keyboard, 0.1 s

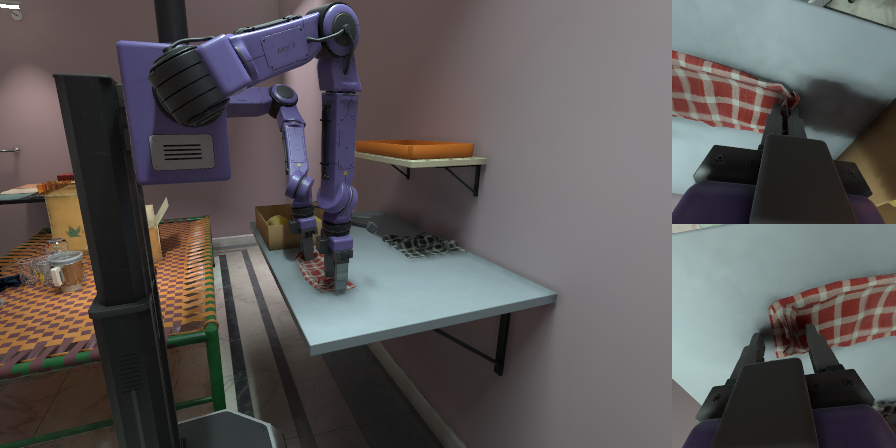R -5 364 829, -3 100 8, -37 -8 93, 60. L -87 374 1025, 9 100 0, -38 4 93, 11. Base. Camera 1191, 0 26 97, 100 1 0

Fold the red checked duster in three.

L> x5
